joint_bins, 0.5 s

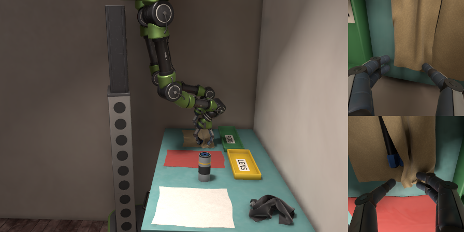R joints -19 3 71 23 -109 35, 367 -77 832, -2 1 -100, 97 -25 -2, 42, tips 0 -30 145, 12 29 146, -12 29 146. L joints -7 5 74 -4 -108 -8, 443 178 844, 17 -5 -98, -95 25 -17, 68, tips 0 43 145, 12 -42 147, -12 -42 146. Torso joints 812. Base. Camera -136 -1674 1491, 19 94 -28, 98 -20 -1

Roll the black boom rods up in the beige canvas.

128 131 121 128 131 126 86 128 128 128 128 128 128 128 128 128 128 128 127 128 128 128 139 128 128 128 128 128 128 128 128 128 128 128 128 128
